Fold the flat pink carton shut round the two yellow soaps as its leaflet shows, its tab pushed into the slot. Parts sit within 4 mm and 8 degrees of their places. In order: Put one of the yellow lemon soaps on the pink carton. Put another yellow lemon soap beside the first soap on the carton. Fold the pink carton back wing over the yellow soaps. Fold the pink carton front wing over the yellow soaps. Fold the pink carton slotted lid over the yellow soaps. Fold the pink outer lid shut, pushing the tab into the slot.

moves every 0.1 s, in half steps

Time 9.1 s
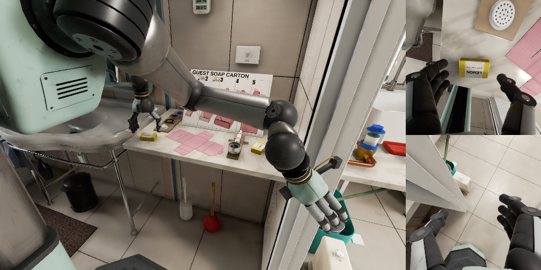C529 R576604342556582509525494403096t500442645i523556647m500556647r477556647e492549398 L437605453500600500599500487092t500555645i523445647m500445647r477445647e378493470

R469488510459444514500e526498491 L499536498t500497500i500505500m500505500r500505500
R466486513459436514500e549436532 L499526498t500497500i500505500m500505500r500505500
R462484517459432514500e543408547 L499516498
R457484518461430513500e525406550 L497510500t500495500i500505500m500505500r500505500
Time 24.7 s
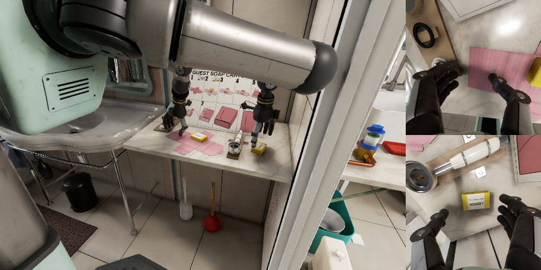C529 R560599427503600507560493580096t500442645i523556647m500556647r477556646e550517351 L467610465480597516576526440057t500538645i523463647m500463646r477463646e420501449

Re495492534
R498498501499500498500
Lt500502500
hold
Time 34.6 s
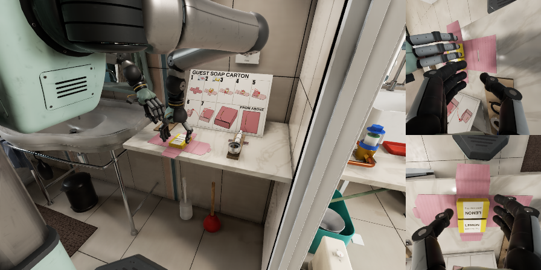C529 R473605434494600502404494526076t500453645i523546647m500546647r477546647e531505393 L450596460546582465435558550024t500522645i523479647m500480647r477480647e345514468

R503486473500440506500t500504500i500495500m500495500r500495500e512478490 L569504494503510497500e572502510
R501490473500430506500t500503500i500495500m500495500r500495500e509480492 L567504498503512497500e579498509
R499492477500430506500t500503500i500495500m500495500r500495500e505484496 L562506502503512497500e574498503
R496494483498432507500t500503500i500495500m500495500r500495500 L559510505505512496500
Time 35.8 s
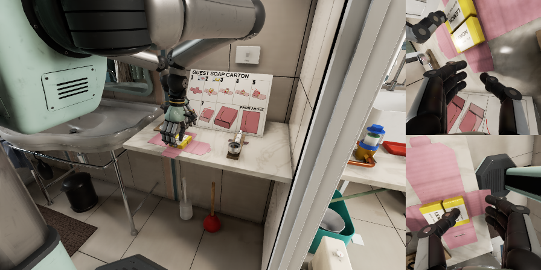C529 R473603428492599485452483414047t500465645i523530647m500530647r477530647e528496397 L484606467541581459454557568024t500522645i523479647m500480647r477480647e390516464

Rt500501500m500499500 L515514511
R499498498500500500500t500505499i500497499m500497499r500497499 L504506505
Rt500503500i500499500m500499500r500499500
Rt500504500i500498500m500498500r500498500 L497498497500500500500
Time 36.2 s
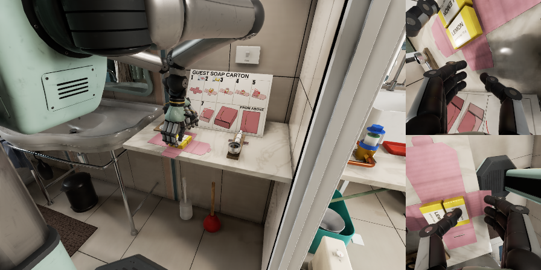C529 R473603428492599485453483414042t500469645i523528646m500528646r477528646e527496397 L486608469541582459456557569024t500522645i523479647m500480647r477480647e395516462

Rt500501500i500501500m500501500r500501500
R499498498
Ri500501500m500501500
hold
L496498498
L494498500
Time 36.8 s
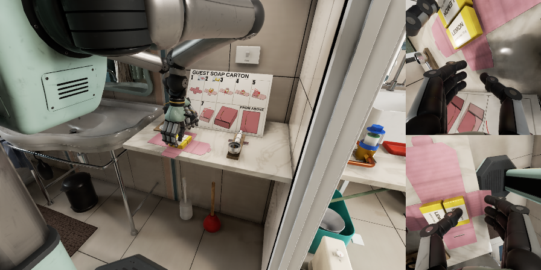C529 R473603428492599485453483414042t500470645i523529646m500529646r477529646e527496397 L485608469541582459456557569024t500522645i523479647m500480647r477480647e395516462

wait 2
L497498497
hold
R499500498 L497500497
R499504498 L496502498
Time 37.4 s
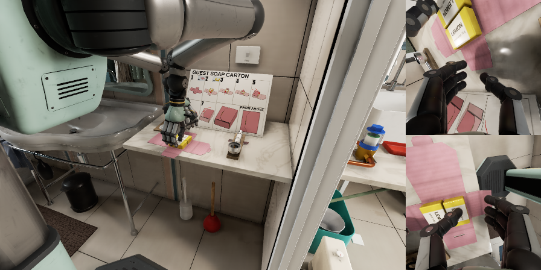C529 R473603428492599485453483414042t500470645i523529646m500529646r477529646e527496397 L485608469541582459456557569024t500522645i523479647m500480647r477480647e395516462

R497506497 L496508498
R497506497 L496512498
R499506498 L497514497
R499506498 L497510497
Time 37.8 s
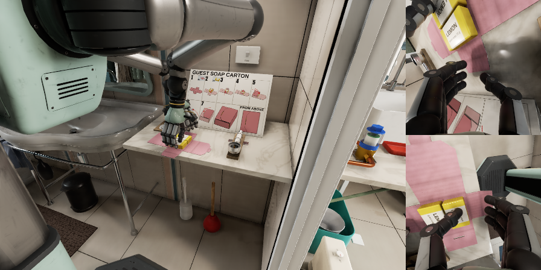C529 R473605428492599485453483414041t500470645i523529646m500529646r477529646e527497397 L485611469541582459456557569024t500522645i523479647m500480647r477480647e396518461

R499504498 L497504497
hold
Rt500498501
R497504497 Lt500502501
hold
Rt500497501
L496498493
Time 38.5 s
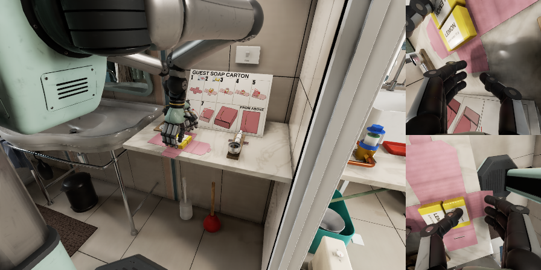C529 R473605428492599486452484414041t500471644i523529646m500529646r477529646e527497397 L485611469541582459456557569024t500521645i523479647m500480647r477480647e396518461

L497498490t500503501
Rt500496501 L495500491
L495500491
L494500490
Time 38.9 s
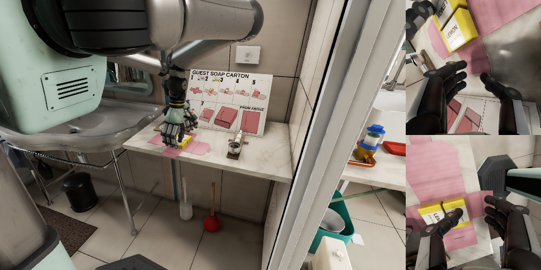C529 R473605428492599486452484414041t500471644i523529646m500529646r477529646e527497397 L485611468541582459456557569025t500522645i523479647m500480647r477480647e394518462

L494500490
Rt500495502 L495498491
L495494491
Rt500494502 L496490493
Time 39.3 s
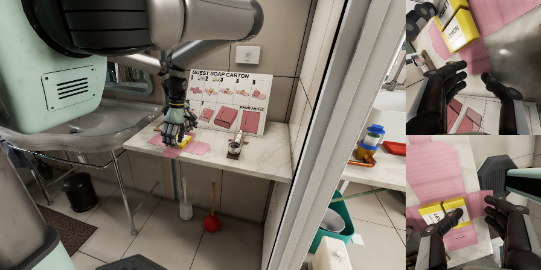C529 R473605428492599486452484414041t500471645i523529646m500529646r477529646e527497397 L484610467541582460456557569027t500525646i523479647m500480647r477480647e393518462

L496484493
L495476491t500498499
Rt500493501 L494474490t500497499
L492472488t500496499
